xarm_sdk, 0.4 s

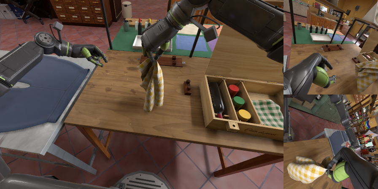R 488 32 269, 32 12 -94, -49 87 -6, 0, tips 14 30 124, 18 43 123, 6 45 62, -10 43 56, -22 42 51. L 560 263 182, -21 -79 -58, -98 20 8, 11, tips 15 -28 124, 15 -65 125, 6 -44 74, -10 -40 66, -21 -39 59. Base. Head 8 50. Camera 100 13 533, 63 9 -77, 14 -99 0
right.set_servo_cartesian([488.3, 31.6, 269.1, -176.4, 19.5, -149.3])
right.set_gripper_position(0)
right.move_thumb(13.7, 30.4, 123.5)
right.move_index(18.0, 43.0, 122.8)
right.move_middle(6.5, 45.0, 62.4)
right.move_ring(-10.1, 43.1, 55.9)
right.move_little(-22.0, 41.6, 51.1)
left.set_servo_cartesian([559.7, 262.8, 182.1, 171.7, -54.2, -95.1])
left.set_gripper_position(98)
left.move_thumb(15.0, -28.3, 124.2)
left.move_index(15.4, -65.1, 125.2)
left.move_middle(6.5, -43.5, 74.0)
left.move_ring(-9.9, -40.4, 66.2)
left.move_little(-21.2, -39.3, 59.3)
base.move(0.0, 0.0, 0.0)
head.move(8.1, 50.0)

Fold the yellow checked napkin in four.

right.set_servo_cartesian([475.4, 23.5, 296.1, -175.8, 24.6, -139.6])
right.move_thumb(17.0, 47.7, 118.1)
right.move_index(21.6, 28.2, 114.6)
right.move_middle(6.5, 45.0, 62.3)
right.move_ring(-10.3, 43.3, 55.8)
right.move_little(-21.3, 40.8, 51.4)
left.set_servo_cartesian([556.1, 257.9, 192.5, 173.7, -56.9, -97.7])
left.set_gripper_position(99)
left.move_thumb(15.1, -28.2, 124.2)
left.move_index(15.3, -65.4, 125.2)
left.move_middle(6.4, -43.6, 73.5)
left.move_ring(-10.0, -40.8, 65.6)
left.move_little(-20.7, -39.5, 59.3)
